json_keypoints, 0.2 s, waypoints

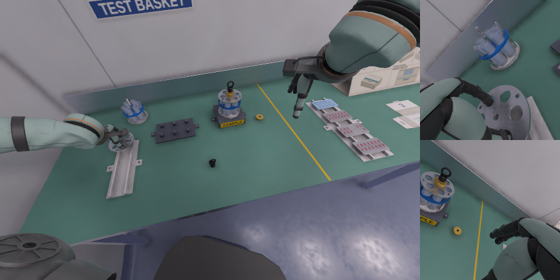R 527 -99 230, 0 0 -100, 100 0 0, 81, tips 13 -10 103, 18 89 104, 3 90 105. L 416 462 48, 3 3 -100, -72 -69 -4, 58, tips 15 -18 105, 18 -66 106, 3 -111 99. Base. Camera 197 23 464, 57 19 -80, 24 -97 -6
{"right": {"points": [527.6, -99.0, 349.9, 477.0, -99.0, 230.0, 577.6, -99.2, 229.8], "thumb": [12.6, -10.3, 103.3], "index": [17.8, 89.0, 104.3], "middle": [3.4, 89.6, 105.3]}, "left": {"points": [412.5, 458.2, 168.1, 388.1, 434.5, 46.6, 444.1, 488.6, 49.9], "thumb": [15.2, -17.7, 105.1], "index": [18.2, -65.8, 105.7], "middle": [3.5, -110.6, 99.4]}, "base": [0.0, 0.0, 0.000]}

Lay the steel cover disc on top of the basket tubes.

{"right": {"points": [527.7, -99.0, 349.8, 477.1, -99.0, 229.9, 577.7, -99.2, 229.7]}, "left": {"points": [441.2, 468.3, 200.3, 420.7, 451.2, 79.1, 469.2, 491.3, 81.6], "thumb": [15.9, -23.6, 104.2], "index": [17.6, -60.3, 105.6]}, "base": [0.0, 0.1, 0.000]}
